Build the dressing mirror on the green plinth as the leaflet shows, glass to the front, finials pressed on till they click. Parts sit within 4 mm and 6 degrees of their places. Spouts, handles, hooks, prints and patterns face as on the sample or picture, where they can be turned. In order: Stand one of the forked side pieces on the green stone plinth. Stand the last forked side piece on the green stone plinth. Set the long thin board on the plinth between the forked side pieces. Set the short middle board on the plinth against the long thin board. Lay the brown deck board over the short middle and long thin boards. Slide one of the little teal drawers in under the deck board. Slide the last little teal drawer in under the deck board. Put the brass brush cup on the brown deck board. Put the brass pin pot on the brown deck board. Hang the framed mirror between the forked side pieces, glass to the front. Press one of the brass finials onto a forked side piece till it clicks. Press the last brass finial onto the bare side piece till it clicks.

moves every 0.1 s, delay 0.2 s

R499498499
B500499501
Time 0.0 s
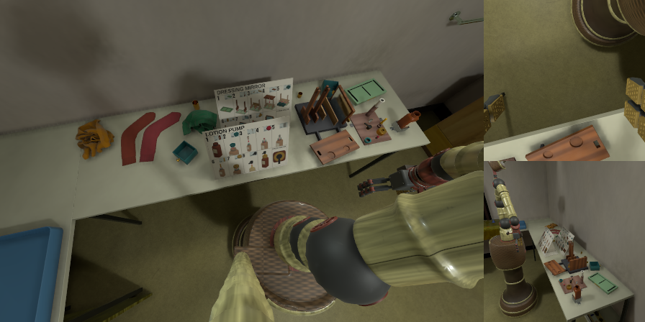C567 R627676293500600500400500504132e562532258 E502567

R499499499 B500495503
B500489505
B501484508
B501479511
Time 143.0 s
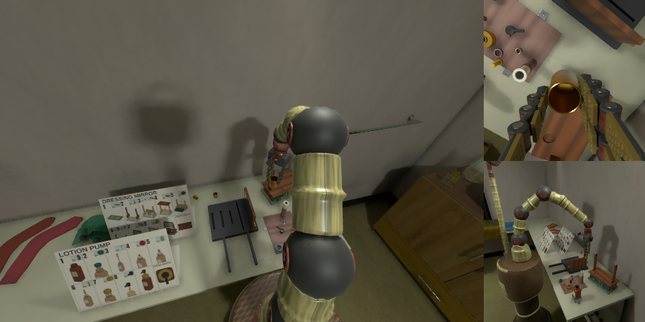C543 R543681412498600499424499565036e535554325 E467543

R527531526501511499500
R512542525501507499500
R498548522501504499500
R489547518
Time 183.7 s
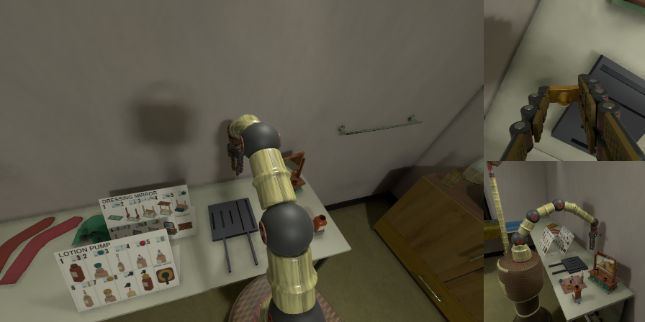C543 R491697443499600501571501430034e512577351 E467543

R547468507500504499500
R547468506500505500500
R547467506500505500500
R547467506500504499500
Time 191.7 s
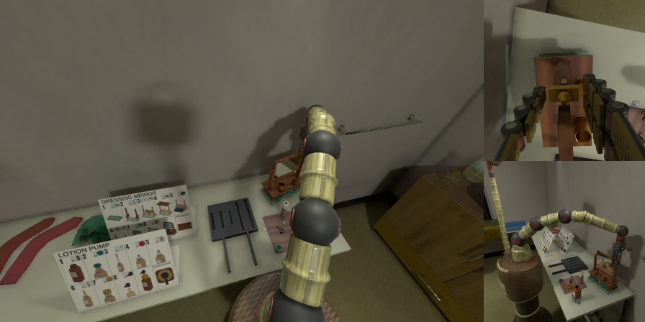C543 R589684457500600500544500410046e558590359 E467543

R499461497
R493459495
R478466489500501500500
R463477482500501500505
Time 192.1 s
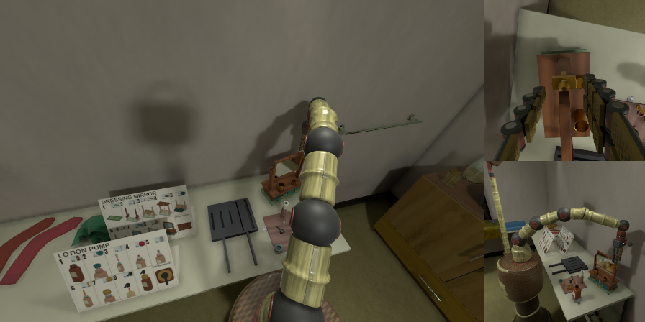C543 R589671457501600501544500410046e557587357 E467543

R454486478500501500500
R451493477
R452498477499501500500
R452500477
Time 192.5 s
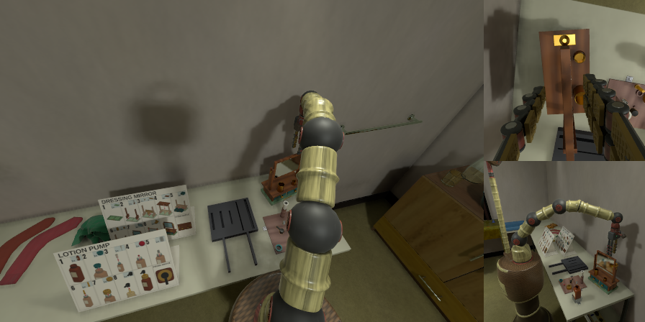C543 R573663450501600501543501410046e549574350 E467543

R452500477499501501500
R451500477
R451500477500501501500
R451500477
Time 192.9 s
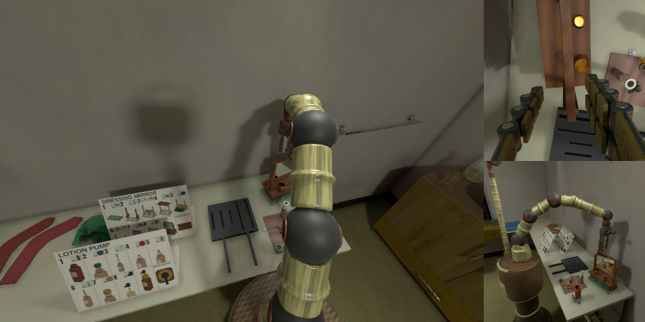C543 R553664442501600500542500409051e540565342 E467543

R451500477500501500500
R452501477
R452503477499501501500
R453507477499501501500
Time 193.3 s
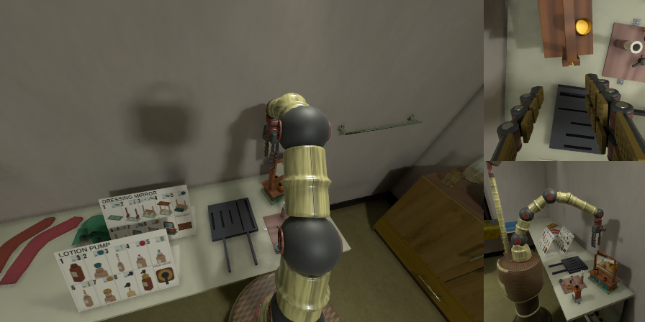C543 R532665433501600501540501409051e531558335 E467543

R454513479
R458522480500501500500
R466532484
R477536488
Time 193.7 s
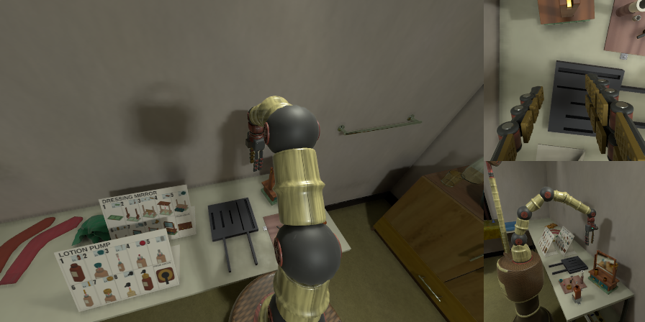C543 R513670425501600500539500408051e523555330 E467543

R488533493
R495523496
R499511498
hold
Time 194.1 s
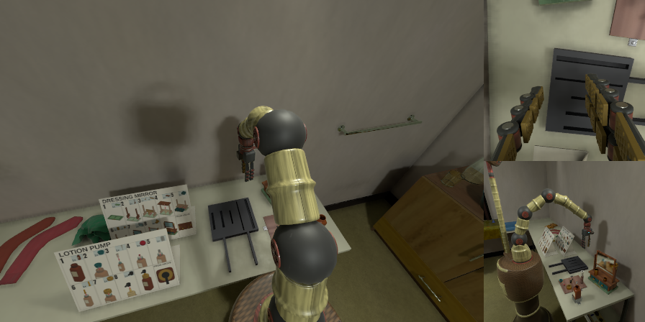C543 R504685421501600500539500408051e519559332 E467543

hold
hold
hold
hold
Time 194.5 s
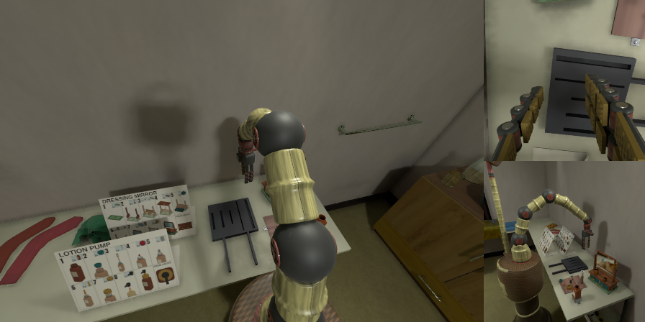C543 R504686421501600500539500408051e518560333 E467543

R500497498
R501497498
hold
hold
hold
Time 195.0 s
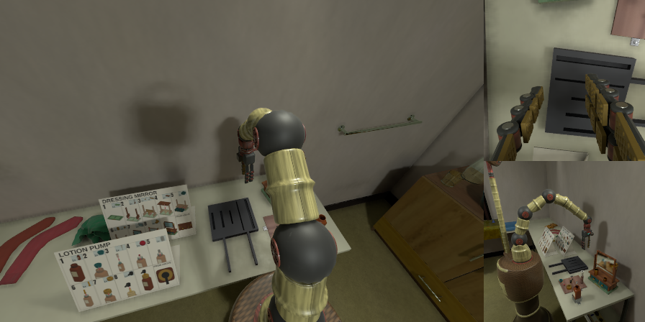C543 R504686421501600500539500408051e518560333 E467543

B501502500
B504510500
B508523500
R496498498500500500500 B513537499
